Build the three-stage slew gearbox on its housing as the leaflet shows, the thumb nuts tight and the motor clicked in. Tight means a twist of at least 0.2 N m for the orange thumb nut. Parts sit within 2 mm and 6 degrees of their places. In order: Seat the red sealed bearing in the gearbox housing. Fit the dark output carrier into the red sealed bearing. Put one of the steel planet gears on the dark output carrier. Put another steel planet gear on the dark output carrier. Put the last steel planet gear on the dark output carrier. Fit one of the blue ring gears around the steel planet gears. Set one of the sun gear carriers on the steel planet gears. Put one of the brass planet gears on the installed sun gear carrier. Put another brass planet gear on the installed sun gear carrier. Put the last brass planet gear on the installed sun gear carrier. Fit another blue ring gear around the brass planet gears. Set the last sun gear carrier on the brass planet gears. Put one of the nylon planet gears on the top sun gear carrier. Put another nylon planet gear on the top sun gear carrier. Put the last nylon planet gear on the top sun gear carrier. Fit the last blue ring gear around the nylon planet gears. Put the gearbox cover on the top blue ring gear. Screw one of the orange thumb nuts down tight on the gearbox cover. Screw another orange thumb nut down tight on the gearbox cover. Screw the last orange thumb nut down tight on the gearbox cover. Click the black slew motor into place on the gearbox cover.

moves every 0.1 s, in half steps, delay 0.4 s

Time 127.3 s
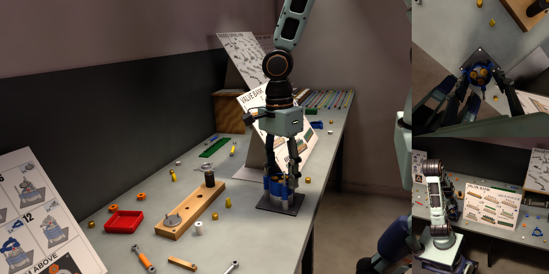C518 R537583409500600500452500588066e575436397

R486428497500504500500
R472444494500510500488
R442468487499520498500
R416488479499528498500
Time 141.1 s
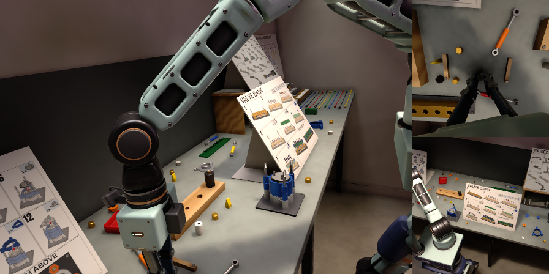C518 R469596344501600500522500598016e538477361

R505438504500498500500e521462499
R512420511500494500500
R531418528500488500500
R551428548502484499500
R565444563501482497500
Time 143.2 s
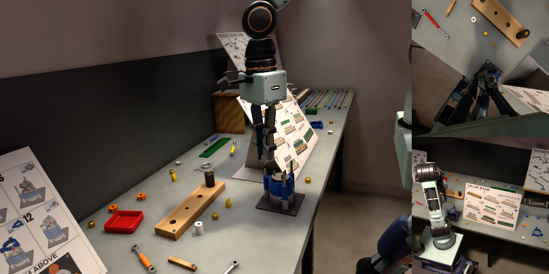C518 R527560399500600499460501592016e587430390

R508528509
R501518502502500499500
R500508500
R500502500
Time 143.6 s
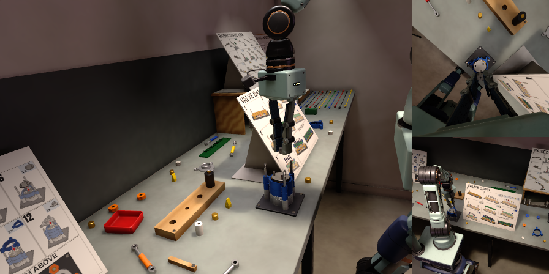C518 R540563410500600499452501588016e595428392

hold
hold
hold
hold
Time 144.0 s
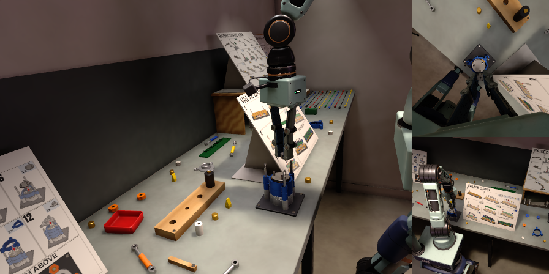C518 R540566411501600500452500588016e592429393

R500516500
R500530500
R500536500
R500534500
R500526500
R500520500e485508498
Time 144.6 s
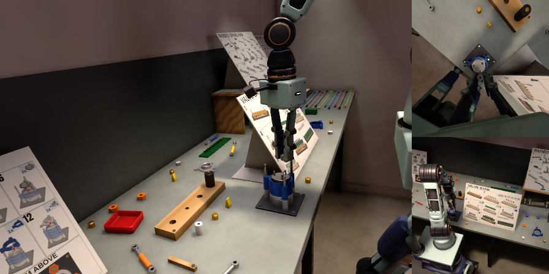C518 R540569411501600500452501588016e591429394

R502518499e486506497
R501518497e484506501
R500510500e489502502
hold
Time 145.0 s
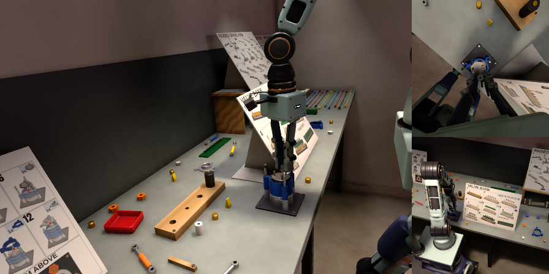C518 R540575411501600500452500588016e584431395

R500502500
hold
R500502500500500500510
R500502500500500500508
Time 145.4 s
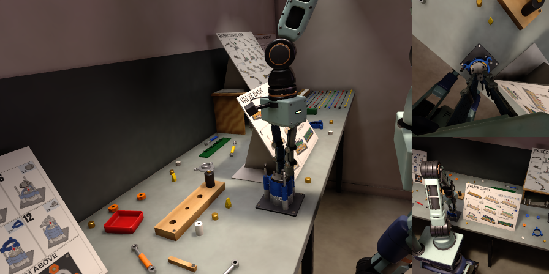C518 R540578410501600500452500588016e581433395

hold
hold
hold
hold
R500484500
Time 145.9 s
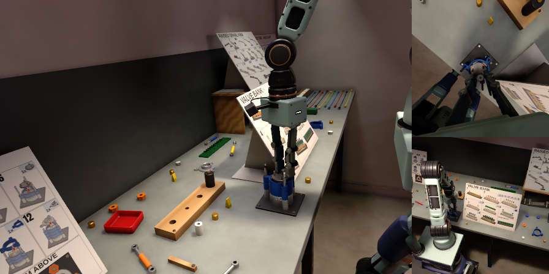C518 R540578410501600500452500588024e581433395

R500466500
R498446501
R490436504498502501504
R464446511499508503500
R434464520498512501500
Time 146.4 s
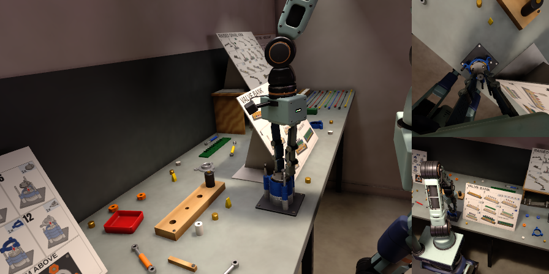C518 R540576410501600500452500588024e582432395

R411486527498516501500
R398500533499522503500
R398508533499524506500
R396512534499526506500
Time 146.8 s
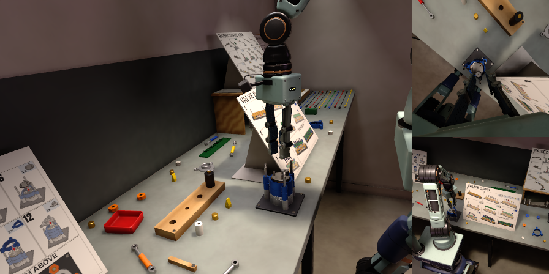C518 R535564412499600500455500589028e591429393

R399514539500528507500
R400516544498530508500
R407516551499530510500
R413516561501530509500e441546515
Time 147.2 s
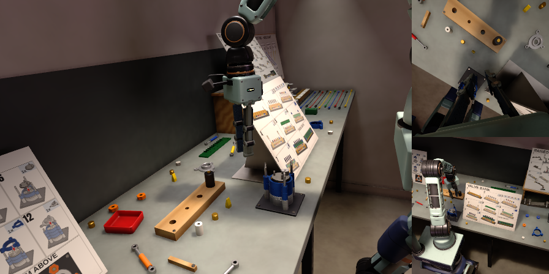C518 R514564419497600499470501595028e578434396

R420514571501532509500
R426516582501532509500
R439516592501532509500
R450514597503532508500
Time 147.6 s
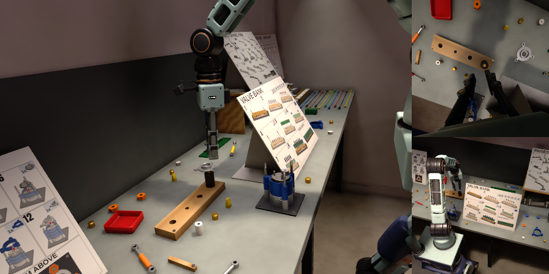C518 R493567429493600499492501600028e563444401

R458514602504532510500
R464514600504530510500
R467518606503528508500
R467524603501526506500
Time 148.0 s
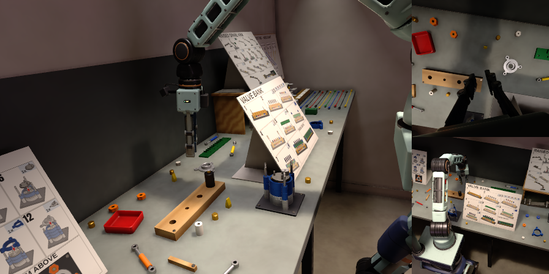C518 R478570447488599501516501599028e551455407

R467534598503524505500
R468544593504522507500
R472556569504516507500
R477560547503512505500
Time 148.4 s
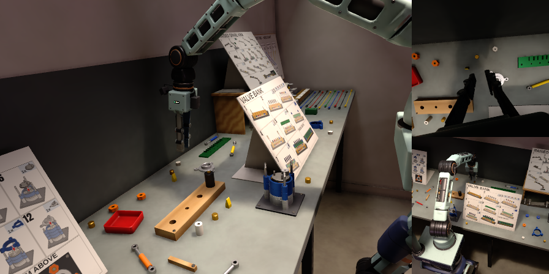C518 R470574469485599505536501593028e545467416

R484548524502508503500
R492534510
R497516502
R497506499
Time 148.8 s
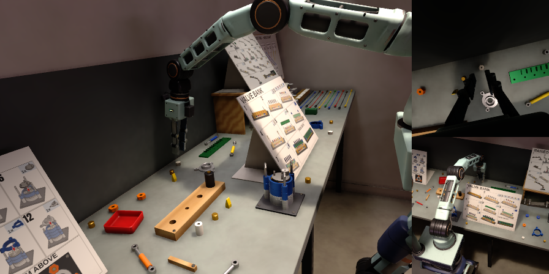C518 R463584486483598509549500587028e540484427

hold
R500502500
hold
hold
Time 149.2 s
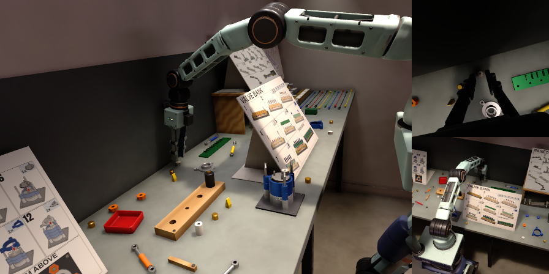C518 R462590488482598510552500586028e538492429

hold
R498508501
R497516502
R497524502
R495522503
R497518502
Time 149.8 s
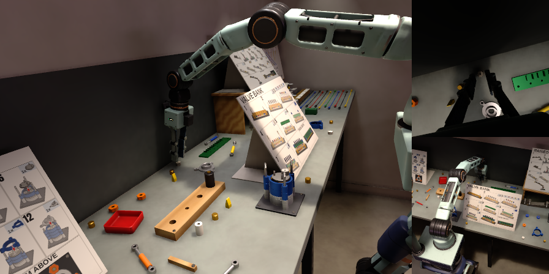C518 R462590488482598510552500586028e538492429

R498512501
R498506501
hold
R500502500
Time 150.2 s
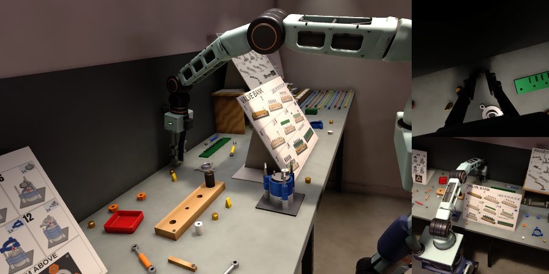C518 R461594489482598510552500586028e538496430

R500502500500500500471
hold
hold
hold
